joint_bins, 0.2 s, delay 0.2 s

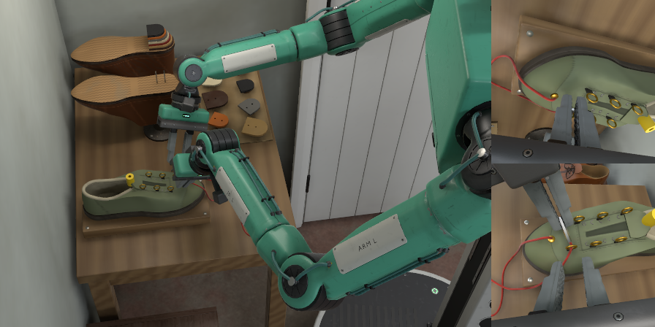R joints 32 25 -37 73 72 -68 87, 653 -141 121, 11 62 -77, 93 22 31, 22. L joints 41 7 -66 77 22 -67 -7, 632 -76 115, 43 -19 -88, 86 38 34, 5. Torso joints 851. Base. Camera 414 937 1450, 5 -63 -78, -100 -8 0

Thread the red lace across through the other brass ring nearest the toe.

135 124 125 121 130 116 134 50 124 137 125 135 121 152 119 0 128 128 128 128
